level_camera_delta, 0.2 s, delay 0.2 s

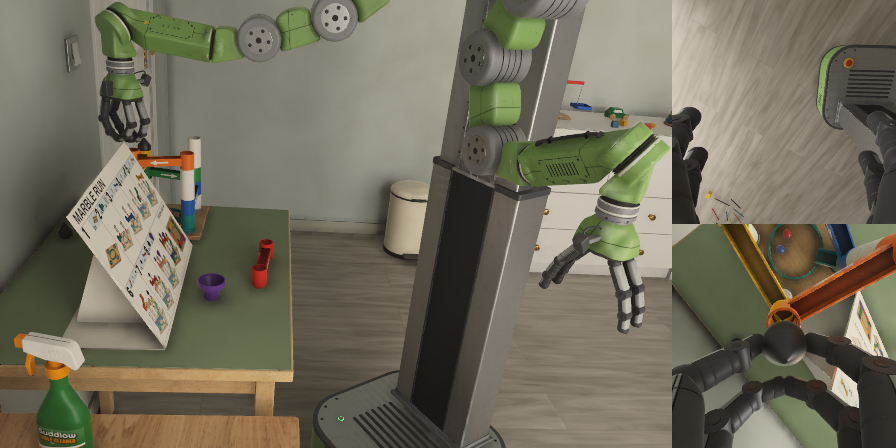R -462 427 1352, 0 100 0, 91 0 -41, 26, tips 19 -21 146, 18 22 146, -18 5 141, -18 -5 140. L 464 476 839, 0 100 0, -57 0 83, 126, tips 18 74 147, 18 -74 147, -18 -74 147, -18 74 147. Base. Camera 688, 4 41 91, 100 -9 0

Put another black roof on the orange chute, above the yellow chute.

R502519504500500500485t500533482i500454472m500473482r500527482 L500500500500500500500 B500500500
